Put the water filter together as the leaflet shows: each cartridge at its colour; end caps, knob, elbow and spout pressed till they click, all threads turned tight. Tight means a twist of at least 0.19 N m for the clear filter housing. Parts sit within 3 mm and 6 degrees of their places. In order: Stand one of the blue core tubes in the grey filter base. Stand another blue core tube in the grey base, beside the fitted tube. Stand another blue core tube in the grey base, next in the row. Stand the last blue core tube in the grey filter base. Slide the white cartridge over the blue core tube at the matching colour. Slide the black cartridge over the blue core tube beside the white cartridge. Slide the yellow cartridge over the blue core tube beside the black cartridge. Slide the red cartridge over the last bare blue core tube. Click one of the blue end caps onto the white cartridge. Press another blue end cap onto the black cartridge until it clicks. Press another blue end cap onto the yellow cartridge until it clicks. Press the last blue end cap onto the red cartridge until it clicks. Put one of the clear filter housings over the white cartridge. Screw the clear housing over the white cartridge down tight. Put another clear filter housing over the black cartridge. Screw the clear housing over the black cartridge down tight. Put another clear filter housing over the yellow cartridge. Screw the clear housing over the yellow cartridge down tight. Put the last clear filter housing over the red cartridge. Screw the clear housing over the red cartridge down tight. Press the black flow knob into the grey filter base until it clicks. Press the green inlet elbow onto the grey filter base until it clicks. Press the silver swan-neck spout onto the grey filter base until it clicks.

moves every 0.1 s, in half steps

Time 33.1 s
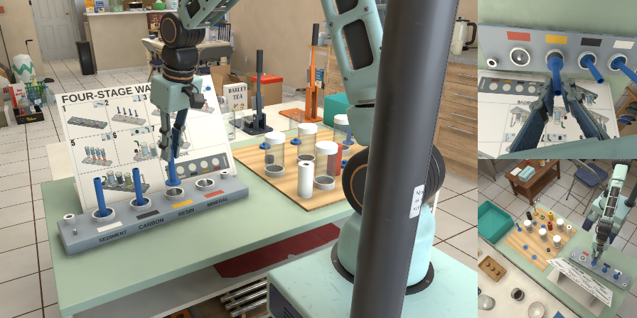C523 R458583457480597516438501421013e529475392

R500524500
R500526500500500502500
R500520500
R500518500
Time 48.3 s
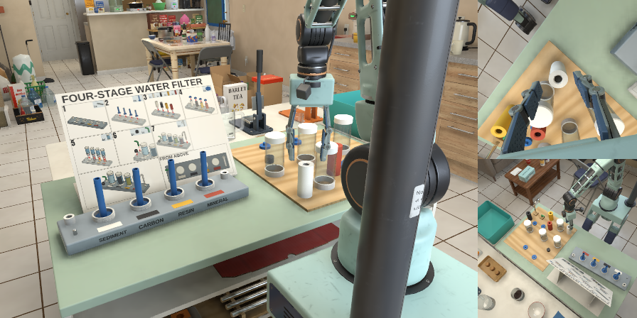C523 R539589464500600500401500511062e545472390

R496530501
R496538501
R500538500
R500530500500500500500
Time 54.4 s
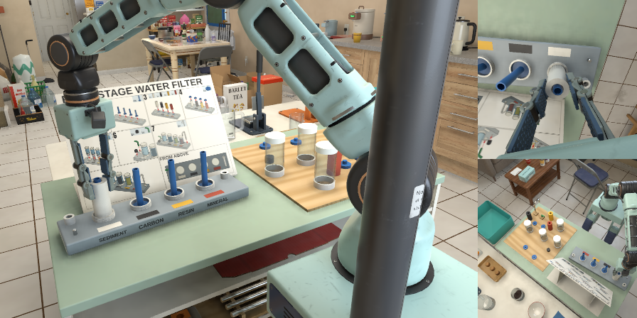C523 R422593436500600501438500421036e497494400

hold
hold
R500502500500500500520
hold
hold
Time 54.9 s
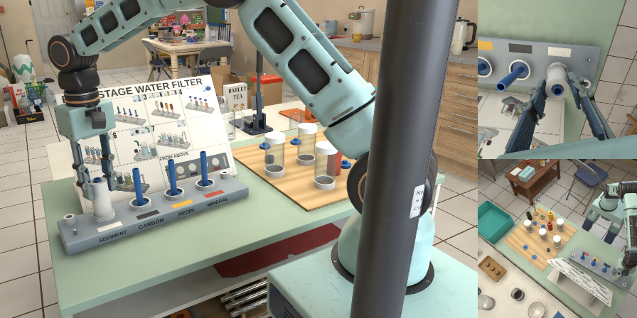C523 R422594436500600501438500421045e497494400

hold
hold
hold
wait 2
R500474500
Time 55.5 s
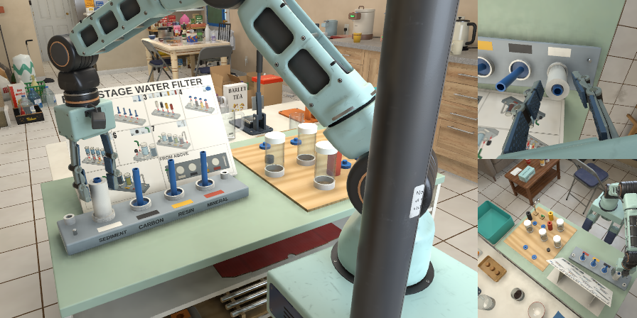C523 R422593435500600501438500421056e497494400

R506448503500502500500
R530436515500506500500
R559442527502512502500
R581456539502518502500
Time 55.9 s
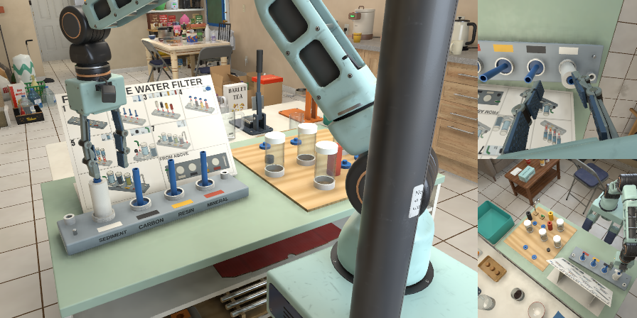C523 R431580440499600502433500426056e504488398

R596470545502520502500
R596484545502520502500
R598488547502522500500
R598490547502522500500
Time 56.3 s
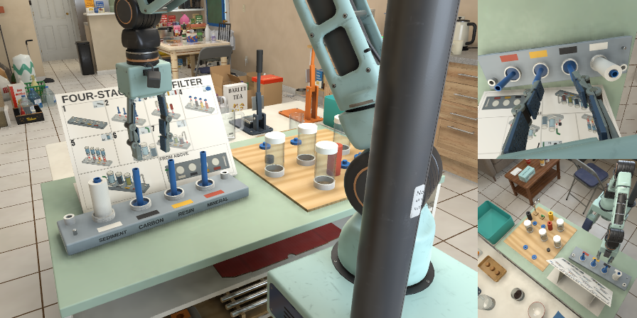C523 R452576450497600504422500437056e518480396

R598494547504520501500
R596496545504520501500
R600496546504522501503
R600498548502522500500
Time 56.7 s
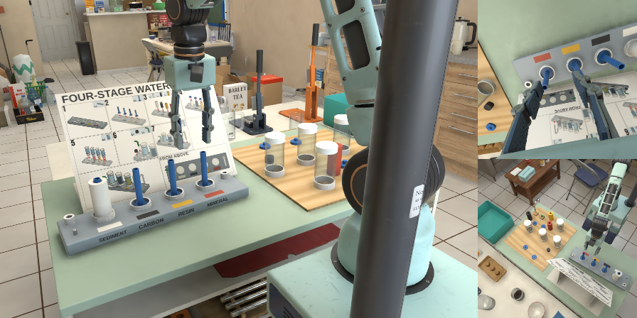C523 R474575460496600507413500451059e529476393

R596498547502520500500
R598500547504520501500
R598502545504520501500
R598500547504522501500
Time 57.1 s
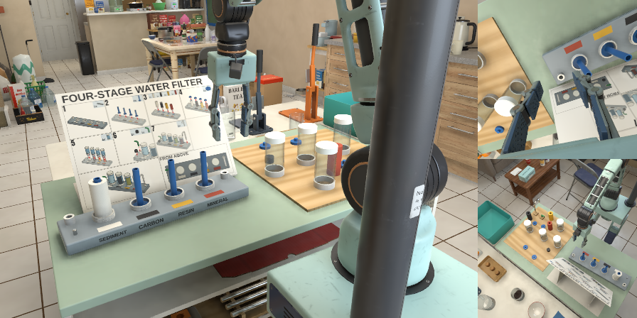C523 R493576469496599509407499463059e536474391

R596502547504522499500
R600502548504522499500
R598504545504520501503
R598504545504520501500
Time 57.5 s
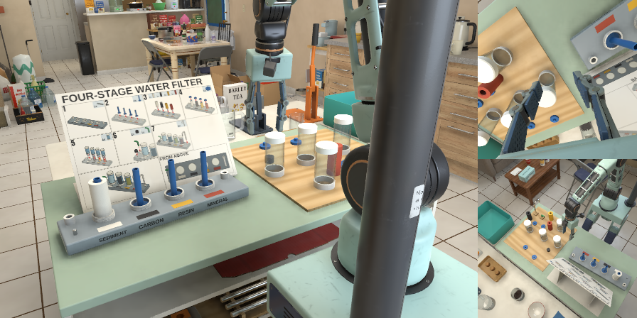C523 R518576481497599513402499481062e540473393

R598504547504522499500
R598506547506522499500
R600508548506522499500
R600506548504522499500
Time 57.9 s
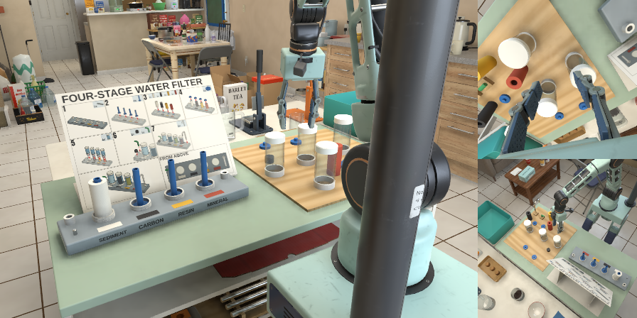C523 R540577491499599517400500498062e542475398

R600506548504520499500
R598508547504520499500
R598508545504522499500
R598510545506522499500
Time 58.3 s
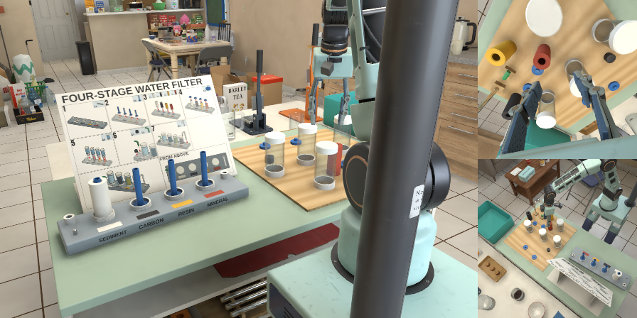C523 R561579502503598519401500514062e545478407

R600510546506520499500
R598512545504520499500
R600514548504522499500
R596514547507522497500
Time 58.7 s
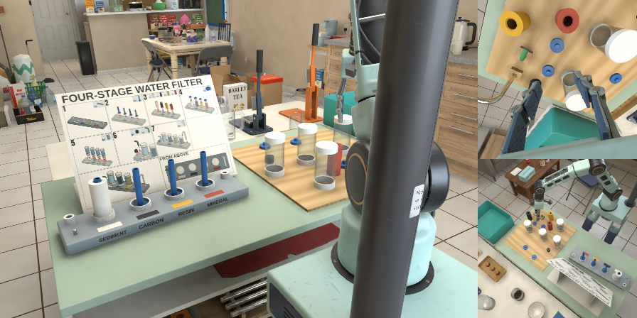C523 R583582512506598521404500529062e550484418

R598514545507522497500e520538552
R591518542505518497500e522540552
R581522539504516499500
R560522530504514499500
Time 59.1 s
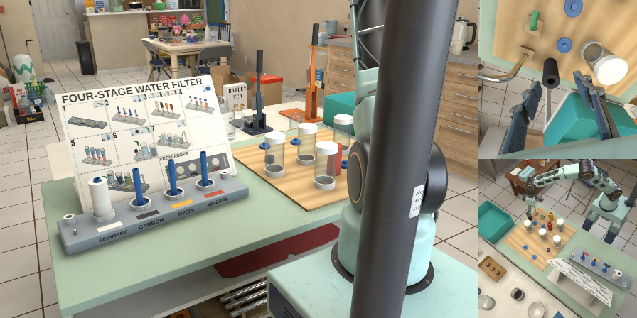C523 R602586521510597522409500542062e555493430

R540520518
R517512509502504498500
hold
hold
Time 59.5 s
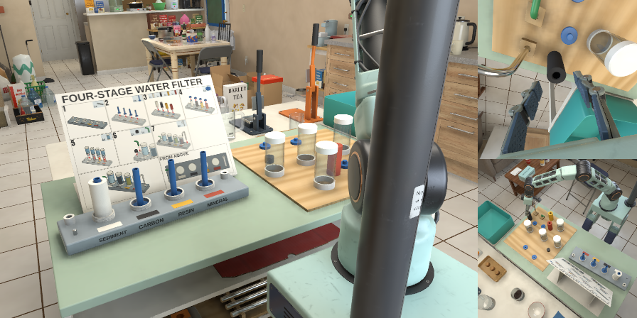C523 R606588523511597523411500545062e558496433

hold
R500516502
R500534502502500498500
R500542500
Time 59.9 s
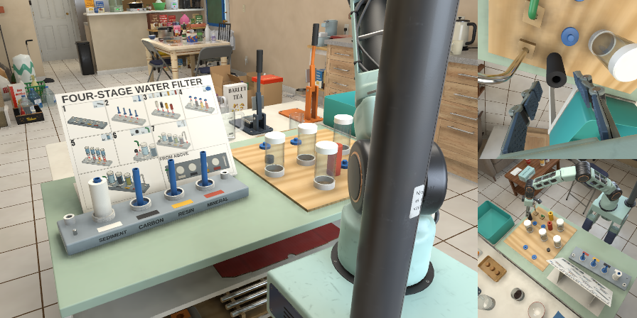C523 R606592523512597523411500545062e558496433

R498538500
R500530500
R500524500
R500512500
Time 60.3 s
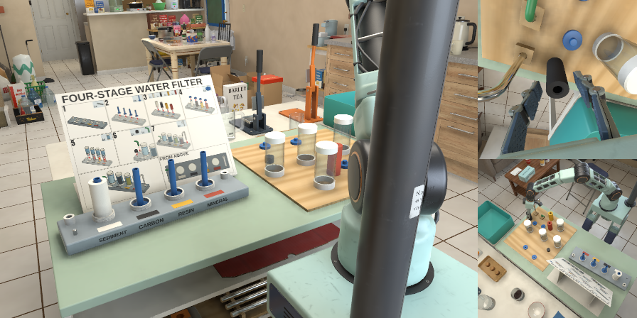C523 R606599523512596524411500545062e558498435

hold
hold
R498500500500500500465
R500500500
hold
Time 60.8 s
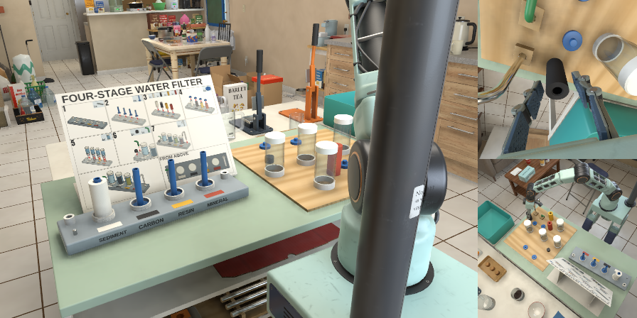C523 R606600523512596524411500545051e558498435

hold
hold
hold
hold
hold
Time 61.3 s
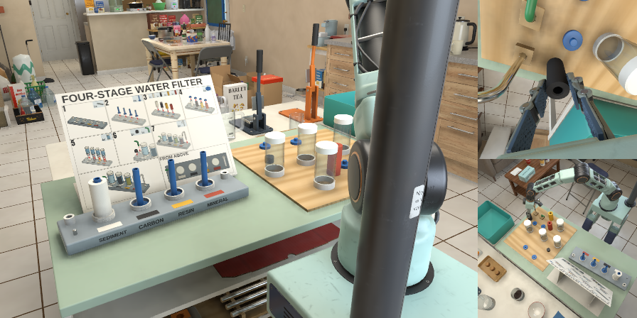C523 R606600523512596524411500545037e558498435

R494476497500498500500
R487450494500496500500
R464434482500492500500
R439434472498486500500
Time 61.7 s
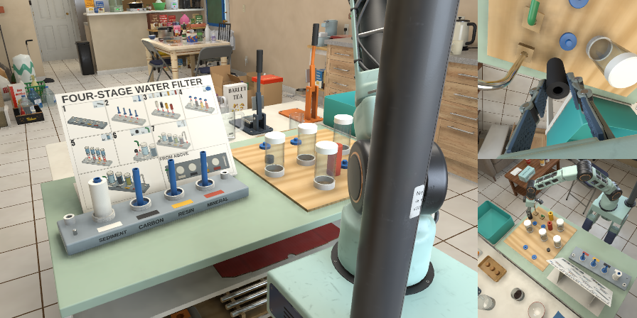C523 R603592522511596524410500543037e556493430

R424442466498482500500
R417452461498480500500
R411458458500480502500
R409462458500478502500
